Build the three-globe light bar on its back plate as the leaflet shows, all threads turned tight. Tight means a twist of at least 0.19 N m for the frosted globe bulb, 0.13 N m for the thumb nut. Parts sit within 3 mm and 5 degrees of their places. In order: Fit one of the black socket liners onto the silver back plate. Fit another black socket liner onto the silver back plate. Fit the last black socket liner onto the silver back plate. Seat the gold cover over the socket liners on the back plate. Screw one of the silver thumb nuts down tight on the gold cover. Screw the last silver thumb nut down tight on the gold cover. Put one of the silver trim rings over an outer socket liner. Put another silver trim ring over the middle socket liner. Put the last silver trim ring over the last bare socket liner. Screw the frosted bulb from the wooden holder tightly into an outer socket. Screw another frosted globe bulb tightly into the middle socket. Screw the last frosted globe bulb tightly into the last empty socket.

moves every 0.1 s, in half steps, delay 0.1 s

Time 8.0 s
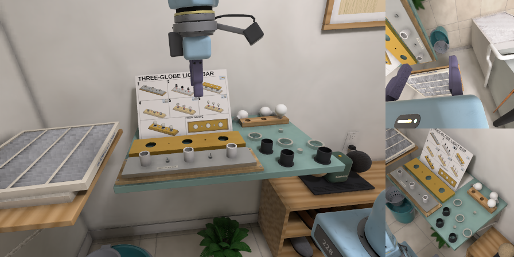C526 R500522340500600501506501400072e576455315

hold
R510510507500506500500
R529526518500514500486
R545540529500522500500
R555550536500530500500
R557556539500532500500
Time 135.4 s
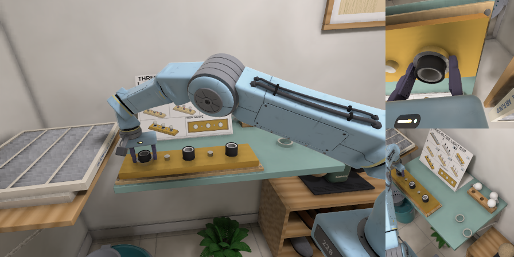C526 R446593394500600500401500483057e510521347

hold
hold
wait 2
R497502500
R494496499
R497470500
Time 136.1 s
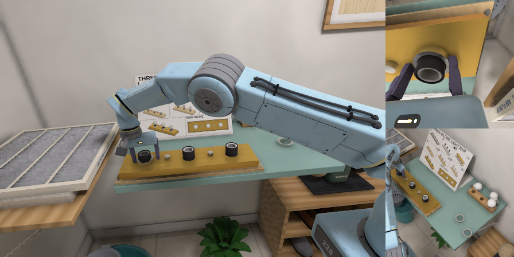C526 R445594394500600500401500483067e509521348

R506440501500500500505
R539436508
R574450514
R597466519
R604482521
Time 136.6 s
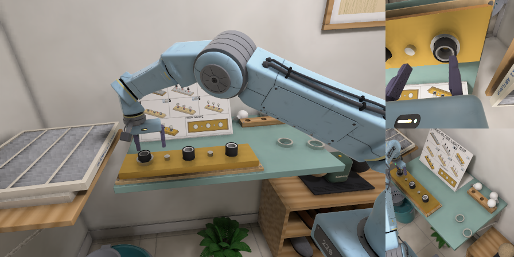C526 R456580396500600500401500483072e518503345

R607494522
R607498522
R606500520
R606500520
R607502522
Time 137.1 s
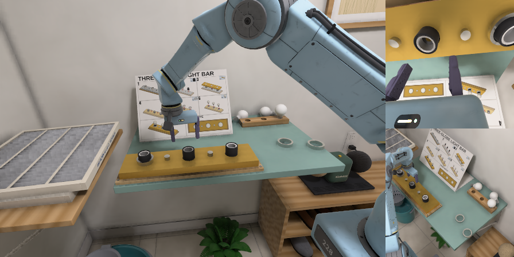C526 R483579401500600500402500483072e529489346

R607504522
R606508520
R606508520
R605508523
R605510523
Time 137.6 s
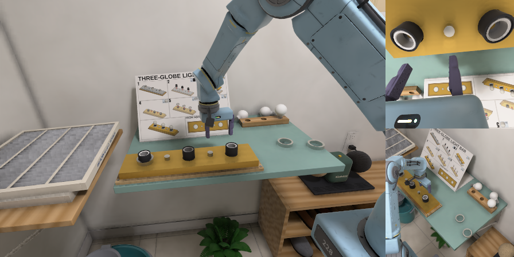C526 R512581406500600500402500483072e543479350

R606512520
R606512520
R604512521
R604516521
R604518521
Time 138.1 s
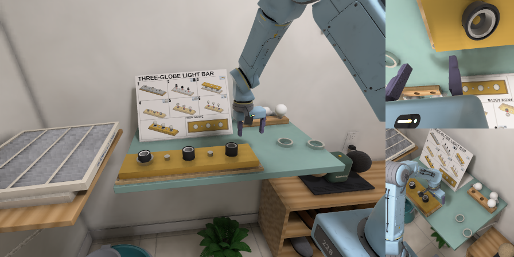C526 R542584412500600500402500483072e556474357

R606518520
R606520520
R601520521
R589518518
R568514514
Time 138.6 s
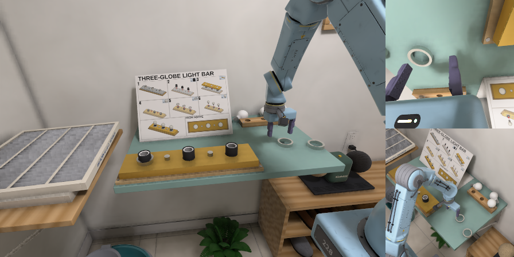C526 R571589417500600499402500482072e570474366

R538508507
hold
hold
hold
R496514515
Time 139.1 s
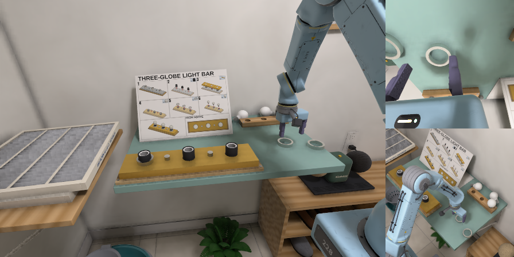C526 R580591419500600500402500483072e575475370

R491530527501500502500
R492542526
R496546515
R499538508
R500526503500502500491
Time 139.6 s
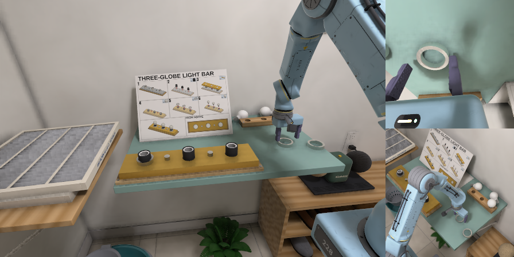C526 R579599424500600500402500482072e574481377

R503512500
R506504501
hold
hold
R500500500500500500460
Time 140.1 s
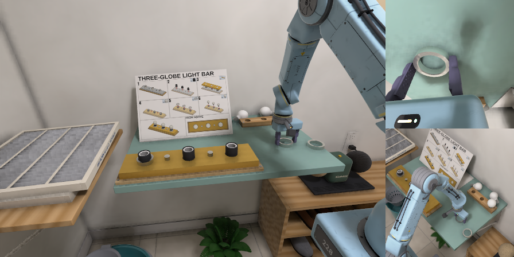C526 R580603424500600500401500483063e574483380

R500500500500500500460
R500500500500500500460
R500500500500500500490
R500500500500500500490
R500500500500500500490
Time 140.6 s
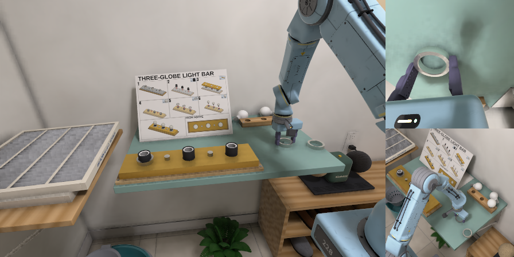C526 R579603424500600500401500483056e574483380

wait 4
R496472498
R488446497
R462438486500498500500
R431442479500498500500
R414452472
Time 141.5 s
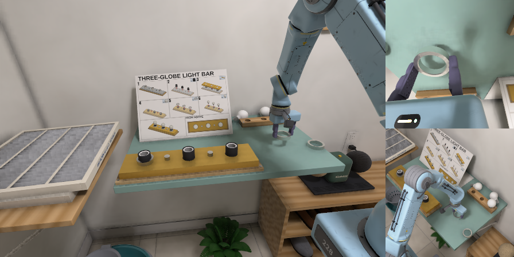C526 R573592422499600500402499483056e572478373

R408464472
R405472471500498500500
R403476471
R403480471
R403482471
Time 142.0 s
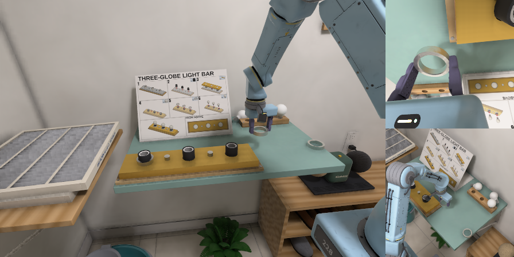C526 R547583415500600500402500482056e560473359

R400484471
R401488469
R401494469500498500500
R401496469
R400498471
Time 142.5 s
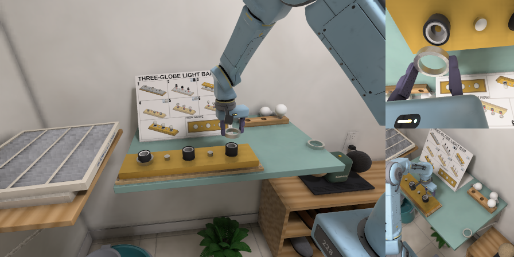C526 R520580407500600501402500481056e548475351

R403500471
R416502476
R434502480498498501500
R464502489
hold
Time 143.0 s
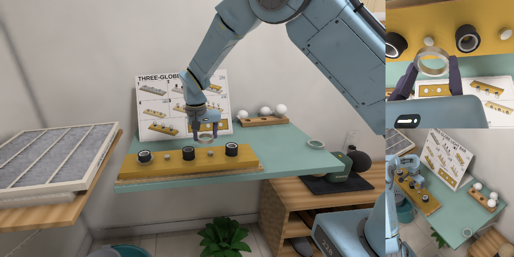C526 R498580400500600500402500480056e537481346

R500500500
hold
R497500500
R484498495
R466498488
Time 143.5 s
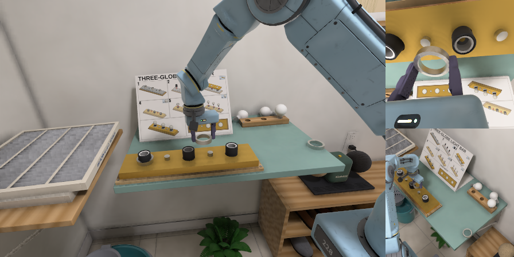C526 R496580400499600500402499481056e536482345

R450500483502500499500
R444504482
R456512485
R474518492
R488518497
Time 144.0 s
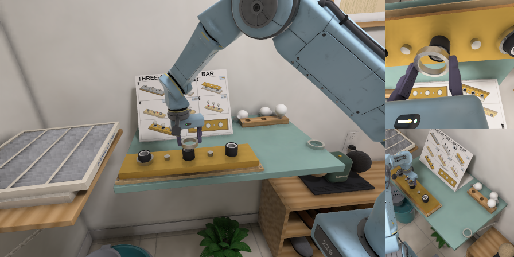C526 R484582396500600501402500481056e529487343

R496516498
R500516500
R501516502
R501522502
R501526502
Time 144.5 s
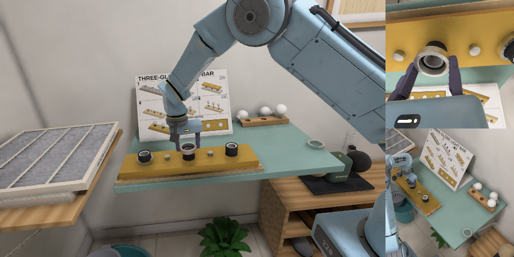C526 R484587396500600501402500480056e527490344

R500528500
R500526500
R500520500
R500514500
hold
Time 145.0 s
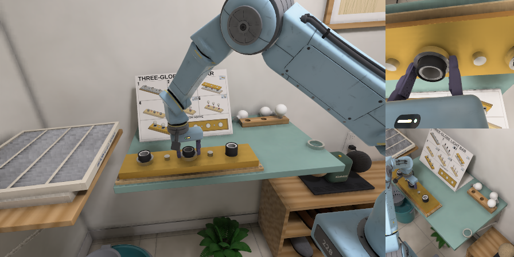C526 R484593396500600501402500480056e525493346

hold
R499502498500500500510
hold
hold
hold
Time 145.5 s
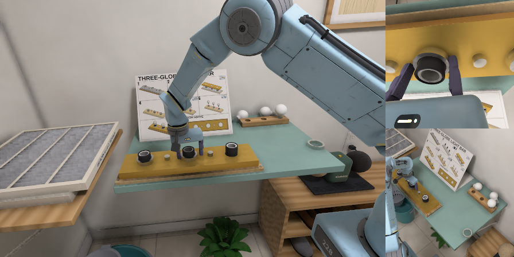C526 R483594396500600501402500480067e525493346

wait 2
R497500500
R494494499
R496466498
R506440501500500500505
R539434505
R574448512
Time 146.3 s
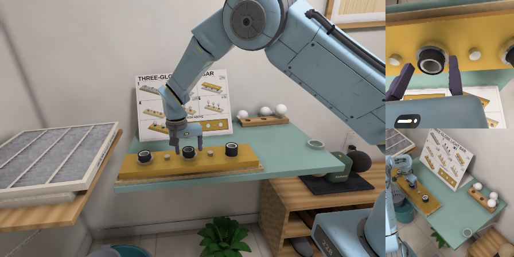C526 R484585396500600501402500480069e530487344

R598468516
R605484516500502500500
R606494515
R606498515
R608502516
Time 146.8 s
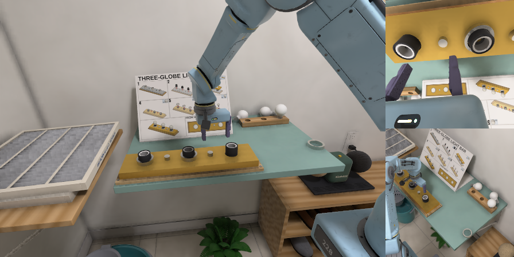C526 R511579400500600501402500481072e545475345

R608502516499502498500
R606504515
R606508515
R605508516
R606508517500502500500
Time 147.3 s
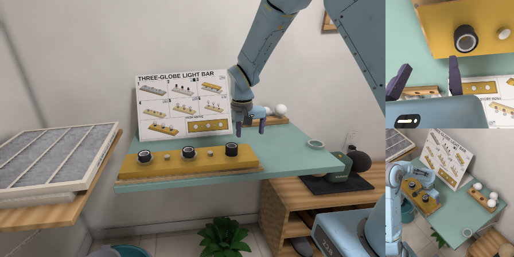C526 R538580403500600500402500482072e557470349

R608510516
R605514516
R605514516
R605516516502502499500
R606518515
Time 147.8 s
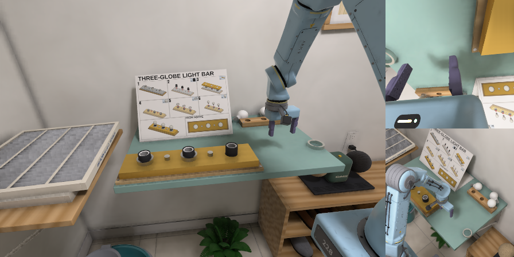C526 R571583408500600500401500483072e573468358

R605520516500502500500
R604522514
R601522514
R588518514
R571516511
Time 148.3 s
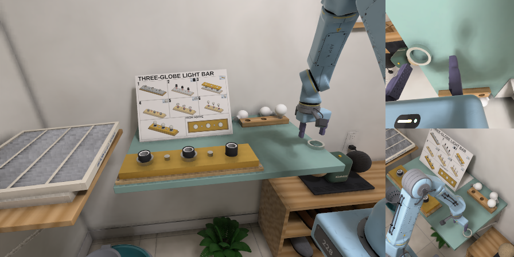C526 R596589411500600500401500484072e585470366

R539510505
hold
hold
hold
hold
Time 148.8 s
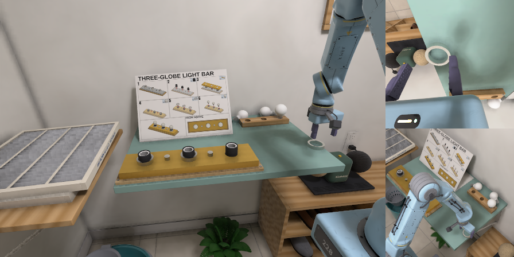C526 R606591412500600500401500484072e590471370

R495514514500502500500
R495530526
R497542525
R498546514
R498538507
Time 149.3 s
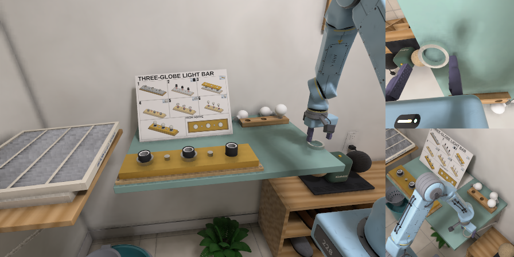C526 R606598417500600500401500485072e590476376

R500526503500500500491
R503512500
R506504501
hold
hold
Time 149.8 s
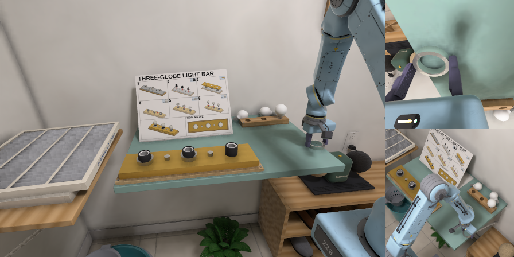C526 R606603417500600500401500485063e591480380

R500498500500500500460
R502500499500500500460
R500500500500500500460
R500500500500500500490
R500500500500500500490
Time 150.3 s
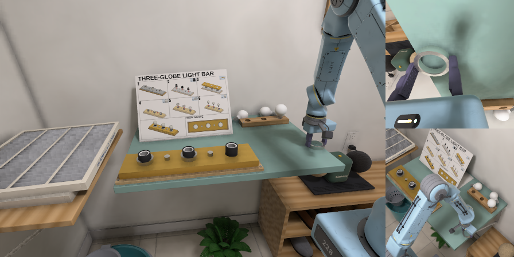C526 R606603417500600500401500485056e592480380

R500500500500500500490
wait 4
R496474498
R486450495
R456446488
R428456484
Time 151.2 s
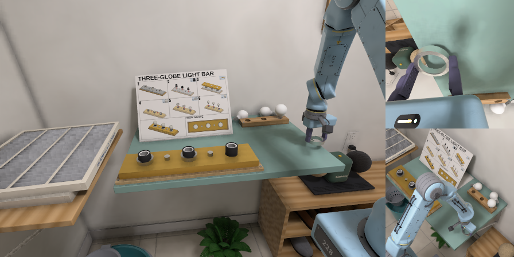C526 R604596417500600501401500485056e590476376

R410466480
R406474479
R403480478
R402480477
R402482477
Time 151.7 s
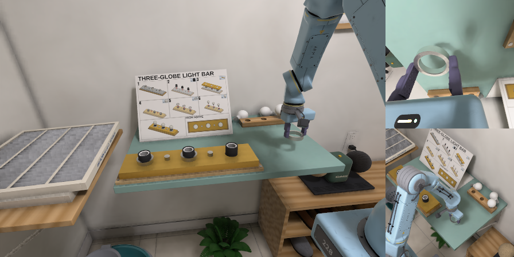C526 R578587411500600500401500485056e575471364

R404482480500502500500
R404482480
R403482478
R402482477
R404484480
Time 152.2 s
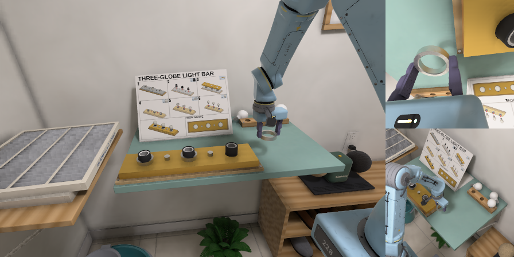C526 R551582405500600501401500486056e562469354

R421486482
R438488484
R464492492
hold
R501500502
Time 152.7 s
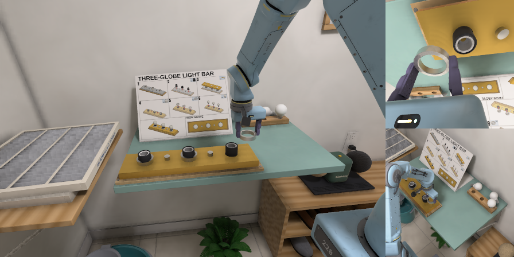C526 R535579402500600501401500486056e554470347

hold
R496500498
R482500496
R464500492
R448504487
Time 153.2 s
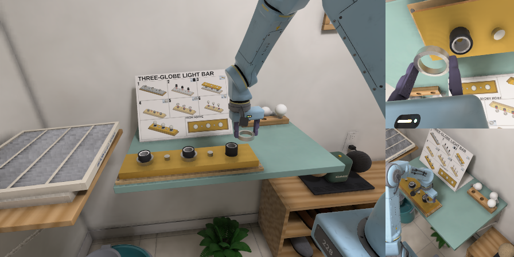C526 R532579401500600501401500486056e554470347

R444506485498498501500
R454512489
R474518495
R488520497500500500500
R496516498
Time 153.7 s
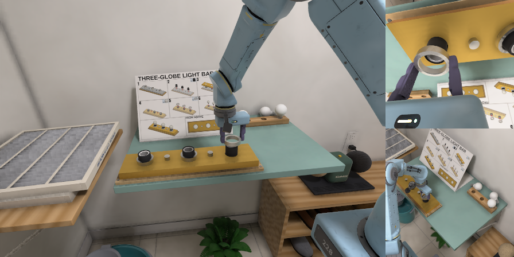C526 R521583399500600500401499485056e546474346

R502514499
R503516500
R500522500
R500526500
R500528500
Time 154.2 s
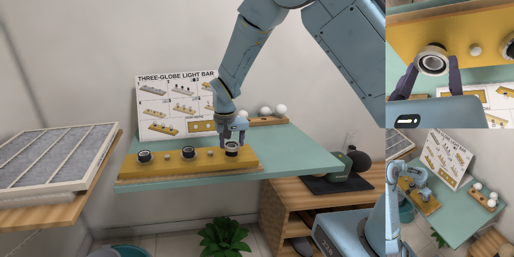C526 R521589399500600500401499485056e544477349

R501526502
R500520500
R500514500
R500508500
hold
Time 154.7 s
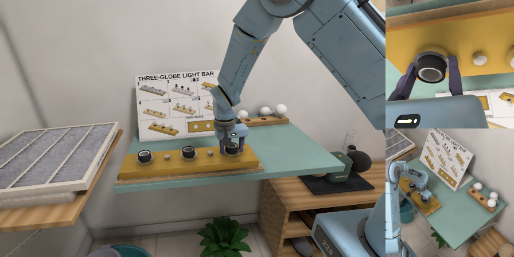C526 R521593399499600500401499485056e543479351

hold
R500500500
hold
hold
hold
R500500500500500500511
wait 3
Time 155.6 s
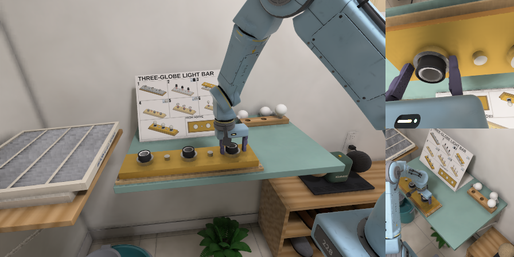C526 R521593399500600500401500485067e543479351

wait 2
R497502500
R493498498
R494472499
R502444503
R525438523
R547448549
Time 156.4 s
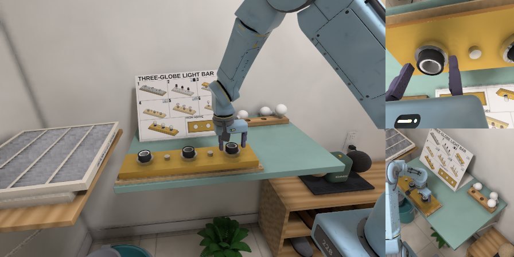C526 R521585399499600500401499485067e547475348

R564468564500498500500
R570484570
R572494571
R573496573
R573498570500498500500
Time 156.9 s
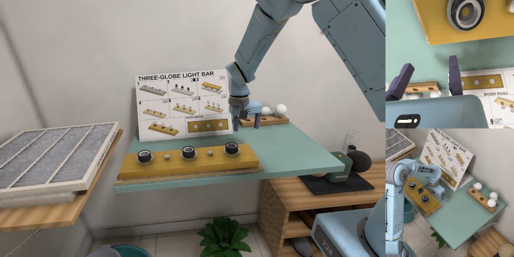C526 R537579415500600500401500484067e554474356

R574498572
R573498573
R572498571
R572496571500498500500
R573496573
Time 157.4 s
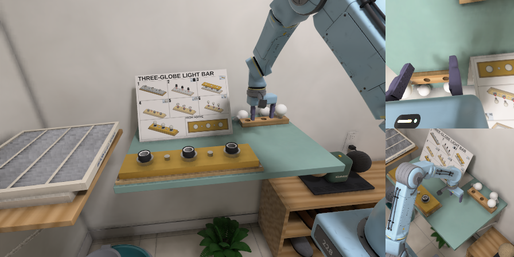C526 R560578437500600500401499483067e565480372

R572498571
R572498571
R572498571502498499500
R573498573
R572498571
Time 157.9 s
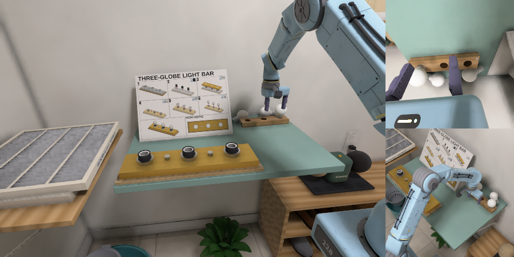C526 R580577456500600500402500481067e576489386

R569496568
R560498560
R548498547500498500500
R525500526
hold
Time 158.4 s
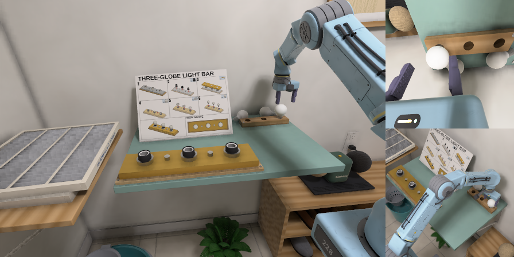C526 R596577471500600499402500481067e584498395

hold
hold
R490508517501500502500
R484520532
R488548524
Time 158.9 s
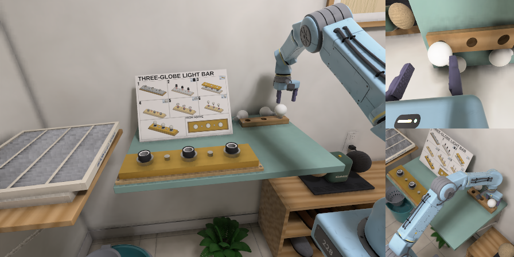C526 R596577474500600500402500481067e585501397

R496564508
R500556503502502499500
R501538502502502499494
R503516500
R507504500
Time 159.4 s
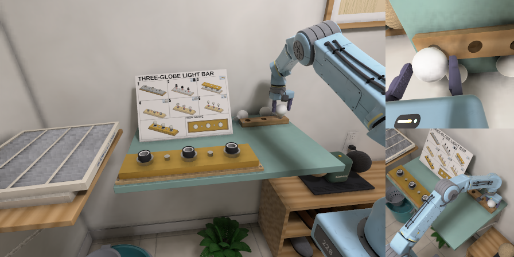C526 R594590477500600500402500481067e584509401

hold
hold
R500500500500500500460
R500500500500500500460
R500500500500500500460
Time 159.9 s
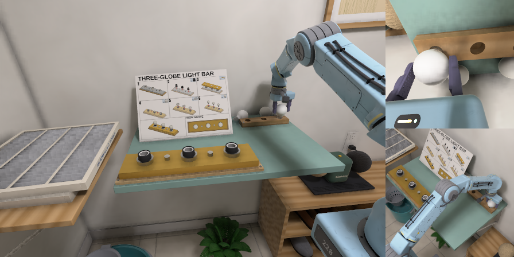C526 R595591477500600501402500481055e585509401

R500500500500500500490
R500500500500500500490
R500500500500500500490
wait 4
R500472500500498500500
R494444495500494500500
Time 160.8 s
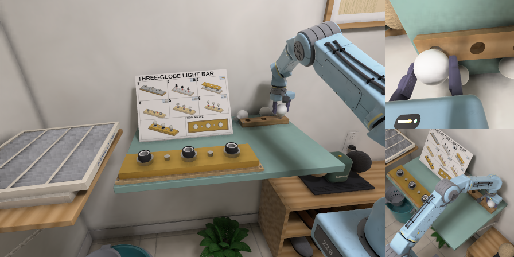C526 R595590477500600500402500481054e585509401

R469436473500472500500
R441448452500450500500
R421464439500440500500
R418480434500440500500
R415488434500440500500
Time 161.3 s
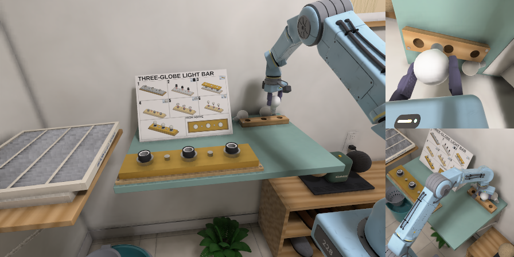C526 R582577467500600501416500446054e581495392

R416490436498438501500
R419492436498438501500
R420494438500440500500
R420492440500440500500
R421492442500438500500
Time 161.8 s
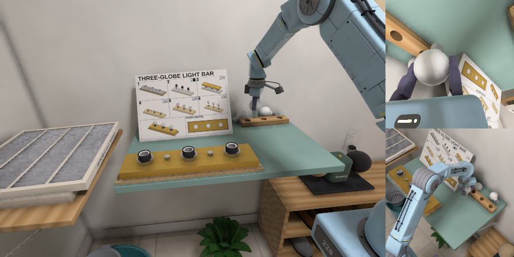C526 R558575449499600500460500408054e574484381

R422492444500440500500
R420492445500440500500
R423494448500440500500
R420492448500438500500
R420492450500440500500
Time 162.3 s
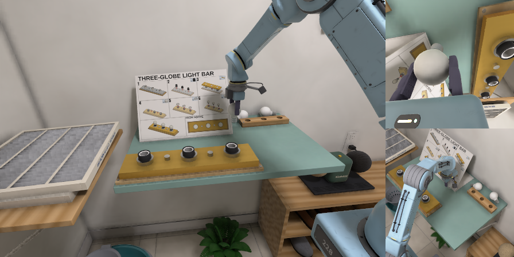C526 R534572433500600500524500403054e568479372

R421494452500440500500
R419494453498440501500
R421492455498440501500
R419492456500440500500
R417492457501440502500
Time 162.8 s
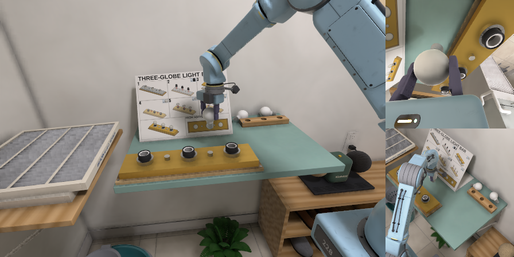C526 R512570420500600499574499433054e561480369

R414492460501440502500
R414492460500440500500
R413494461500440500500
R410494460498438501500
R410494460498440501500
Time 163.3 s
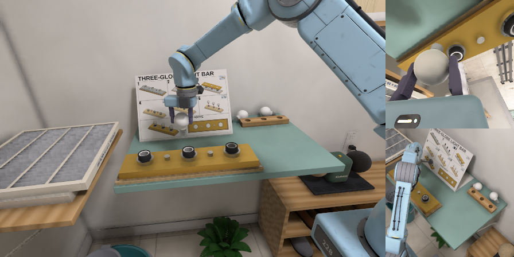C526 R490568410500600500598500479054e552484368

R408494462500440500500
R405498461500440500500
R405504461500440500500
R424518470501450502500
R447528480501462502500
